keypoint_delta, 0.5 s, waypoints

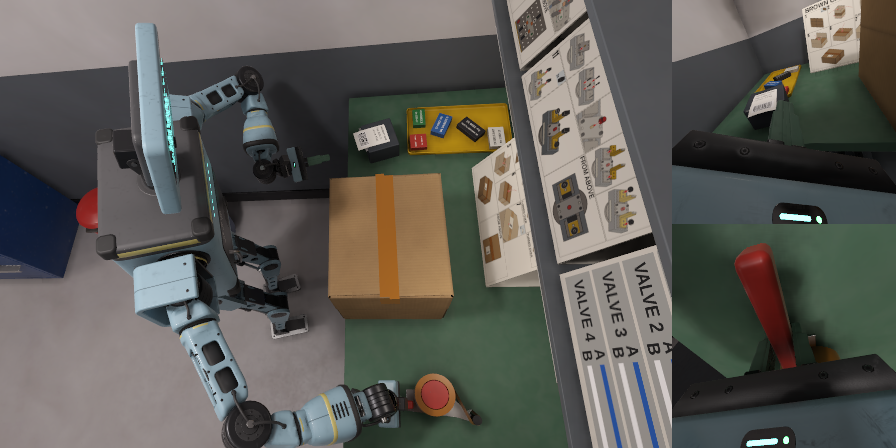R 3 1290 8, 24 97 -2, 3 1 100, 22. L -190 1176 760, 97 6 22, 16 51 -84, 0. Base. Camera 2171, -12 91 40, 99 13 0

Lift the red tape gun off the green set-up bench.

R499501499498500464501500540 L499500499 B500500500
